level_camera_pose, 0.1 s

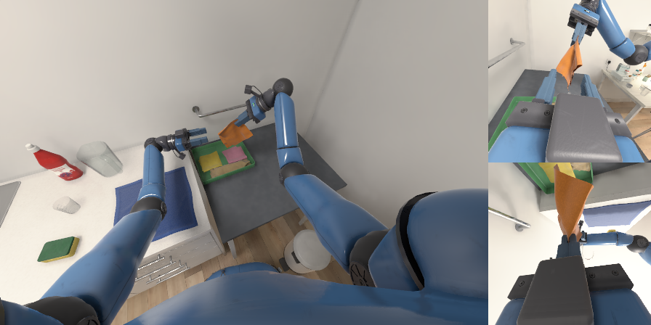R -26 453 575, -75 67 0, 17 19 -97, 3. L -180 505 549, 97 -7 24, 24 1 -97, 50. Base. Head -10 52. Camera 1596, 0 79 61, 100 0 0
R493613394425567500517519403003 L455626387597493524524501403050 B500500500 E500500

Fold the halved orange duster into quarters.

R493613394425567500517519403004 L456626387597493524524501403050
